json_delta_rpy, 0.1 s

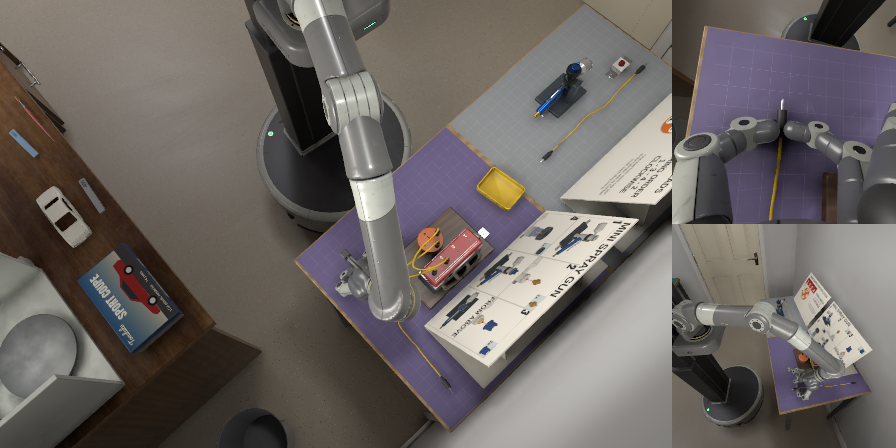R 576 -248 10, -57 1 -82, -15 98 11, 4, tips 0 -17 158, 30 119 162, 0 10 161, -30 118 163. Base. Camera 903 -377 1388, -30 10 -95, 56 82 -9

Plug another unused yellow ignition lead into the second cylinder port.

{"arm": {"position": {"x": 0.0, "y": 0.0, "z": 5.3}, "grip": 0.00, "thumb": {"thumb_x": 0.0, "thumb_y": 1.0, "thumb_z": -0.8}, "index": {"index_x": 0.0, "index_y": -1.8, "index_z": 0.8}, "middle": {"middle_x": 0.0, "middle_y": -1.3, "middle_z": -2.3}, "ring": {"ring_x": 0.0, "ring_y": -3.0, "ring_z": 1.6}}}
